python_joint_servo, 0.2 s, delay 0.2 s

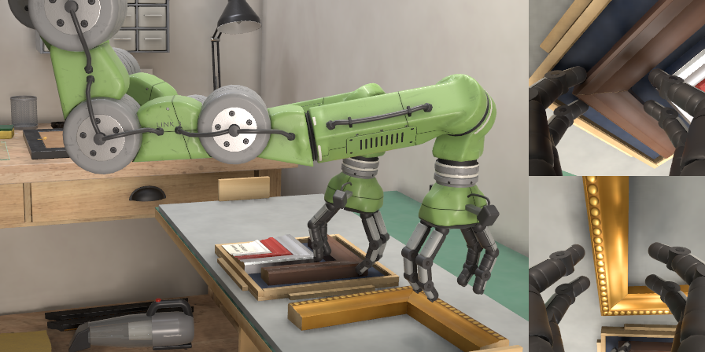R joints 17 11 72 19 135 126 -66, 570 -346 946, 0 0 -100, -100 -7 0, 60, tips 18 -38 146, 18 38 146, -18 38 147, -18 -38 146. L joints -34 35 18 51 120 145 110, 524 -89 907, -9 9 -99, -70 70 13, 59, tips 18 38 147, 18 -37 146, -18 -38 146, -18 38 147. Torso joints 740. Base. Camera -57 -1347 1369, 32 92 -23, 95 -32 2
right.servo_j([0.292, 0.184, 1.250, 0.337, 2.360, 2.204, -1.146])
right.gripper.move(0.060)
right.move_thumb(0.018, -0.038, 0.146)
right.move_index(0.018, 0.038, 0.146)
right.move_middle(-0.018, 0.038, 0.147)
right.move_ring(-0.018, -0.038, 0.146)
left.servo_j([-0.585, 0.614, 0.312, 0.895, 2.102, 2.537, 1.921])
left.gripper.move(0.059)
left.move_thumb(0.018, 0.038, 0.147)
left.move_index(0.018, -0.037, 0.146)
left.move_middle(-0.018, -0.038, 0.146)
left.move_ring(-0.018, 0.038, 0.147)
torso.move(0.740)
base.move(0.000, 0.000, 0.000)

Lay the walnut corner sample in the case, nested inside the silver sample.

right.servo_j([0.292, 0.182, 1.252, 0.337, 2.359, 2.206, -1.146])
right.gripper.move(0.061)
right.move_thumb(0.018, -0.038, 0.147)
right.move_ring(-0.018, -0.037, 0.146)
left.servo_j([-0.577, 0.471, 0.483, 0.895, 1.948, 2.709, 1.763])
left.gripper.move(0.065)
left.move_thumb(0.018, 0.041, 0.147)
left.move_index(0.018, -0.040, 0.146)
left.move_middle(-0.018, -0.041, 0.146)
left.move_ring(-0.018, 0.041, 0.147)
